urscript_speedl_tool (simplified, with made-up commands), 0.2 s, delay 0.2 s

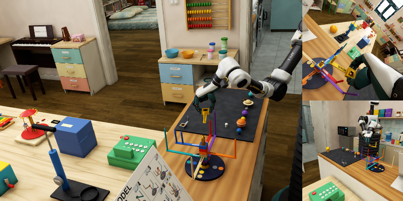R 158 653 1092, 0 100 0, -97 0 24, 26, tips 14 25 124, 23 66 126, 7 66 125, -10 43 56, -22 42 51. Base. Camera 894, -6 46 88, 99 13 0

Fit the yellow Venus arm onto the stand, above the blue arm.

speedl(in_tool([0.000, 0.000, 0.000, 0.00, 0.00, 0.00]), a=5)
rq_move(224)
set_thumb([0.000, 0.000, 0.000])
set_index([0.000, 0.000, 0.000])
set_middle([0.000, 0.000, 0.000])
set_ring([0.000, 0.000, 0.000])
set_little([0.000, 0.000, 0.000])
set_base([-0.005, -0.035, 0.18])
